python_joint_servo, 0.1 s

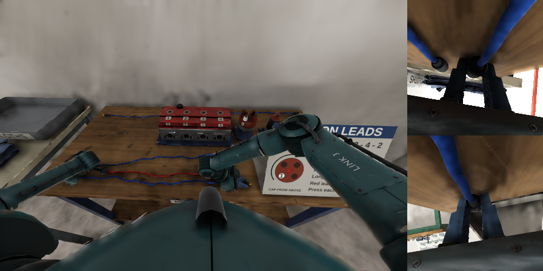R joints 76 3 -128 83 77 -101 -1, 369 -159 15, 1 -77 -63, 100 1 0, 16. L joints 18 63 -46 84 16 -85 -61, 370 608 16, -1 77 -64, -100 0 1, 21. Torso joints 453. Base. Head 2 47. Camera 109 3 582, 69 3 -73, 4 -100 0
right.servo_j([1.324, 0.047, -2.239, 1.452, 1.340, -1.768, -0.010])
right.gripper.move(0.016)
left.servo_j([0.312, 1.100, -0.800, 1.470, 0.280, -1.481, -1.065])
left.gripper.move(0.021)
torso.move(0.453)
base.move(0.000, 0.000, 0.000)
head.move(0.039, 0.812)

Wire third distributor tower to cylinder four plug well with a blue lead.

right.servo_j([1.325, 0.053, -2.238, 1.456, 1.336, -1.760, -0.011])
right.gripper.move(0.000)
left.servo_j([0.314, 1.099, -0.799, 1.469, 0.282, -1.483, -1.069])
left.gripper.move(0.000)
head.move(0.040, 0.812)
